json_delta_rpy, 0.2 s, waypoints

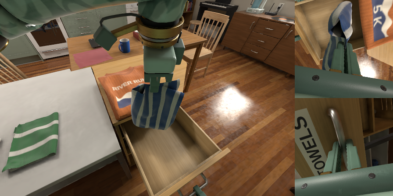R 283 -193 635, 84 42 -35, -31 -17 -94, 12. L 447 -17 1026, 16 1 -99, 99 1 16, 3. Base. Head 0 46. Camera 220 0 1218, 70 0 -72, 0 -100 0

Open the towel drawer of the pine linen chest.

{"right": {"position": {"x": -12.5, "y": -3.1, "z": -3.3}, "rotation": {"roll": -0.1, "pitch": 1.0, "yaw": 0.2}, "grip": 0.06}, "left": {"position": {"x": -0.5, "y": -0.2, "z": 0.3}, "rotation": {"roll": 0.0, "pitch": 0.0, "yaw": -0.1}, "grip": 0.00}}
